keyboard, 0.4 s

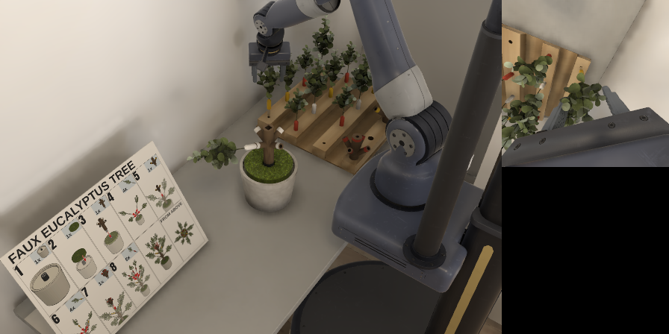R 44 989 1353, -1 97 23, -100 0 -3, 65. Base. Camera 1173, 0 71 71, 100 1 0

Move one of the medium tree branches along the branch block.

> f7 w1 x10
